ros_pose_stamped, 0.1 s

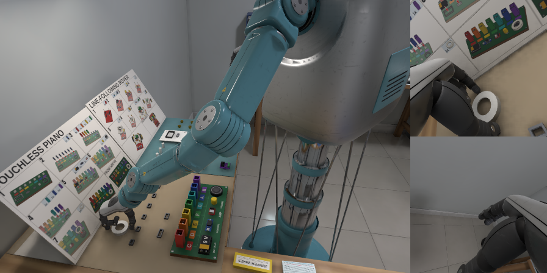R 542 -165 255, 0 0 -100, 100 0 0, 96, tips 15 -12 123, 21 106 124, 4 106 125. L 220 653 14, 0 0 -100, -63 -78 0, 39, tips 15 -10 124, 15 -83 125, 6 -44 74. Base. Camera -376 774 668, 67 -52 -53, -62 -78 -2
right_pose: {position: {x: 0.5425, y: -0.1653, z: 0.2550}, orientation: {x: -0.707, y: -0.707, z: 0.000, w: 0.000}}
right_gripper: {position: 0.0960}
right_thumb: {thumb_x: 0.0150, thumb_y: -0.0120, thumb_z: 0.1231}
right_index: {index_x: 0.0212, index_y: 0.1056, index_z: 0.1243}
right_middle: {middle_x: 0.0040, middle_y: 0.1063, middle_z: 0.1253}
left_pose: {position: {x: 0.2196, y: 0.6533, z: 0.0142}, orientation: {x: 0.943, y: -0.331, z: 0.001, w: 0.000}}
left_gripper: {position: 0.0389}
left_thumb: {thumb_x: 0.0151, thumb_y: -0.0098, thumb_z: 0.1241}
left_index: {index_x: 0.0147, index_y: -0.0834, index_z: 0.1250}
left_middle: {middle_x: 0.0064, middle_y: -0.0439, middle_z: 0.0740}
base: {forward: 0.0000, left: 0.0000, turn_left: 0.000}

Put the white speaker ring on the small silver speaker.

right_pose: {position: {x: 0.5425, y: -0.1652, z: 0.2550}, orientation: {x: -0.707, y: -0.707, z: 0.000, w: 0.000}}
left_pose: {position: {x: 0.2195, y: 0.6533, z: 0.0137}, orientation: {x: 0.943, y: -0.331, z: 0.000, w: 0.001}}
left_gripper: {position: 0.0308}
left_thumb: {thumb_x: 0.0152, thumb_y: -0.0151, thumb_z: 0.1241}
left_index: {index_x: 0.0155, index_y: -0.0777, index_z: 0.1250}
left_middle: {middle_x: 0.0064, middle_y: -0.0438, middle_z: 0.0737}
base: {forward: 0.0000, left: -0.0001, turn_left: 0.000}
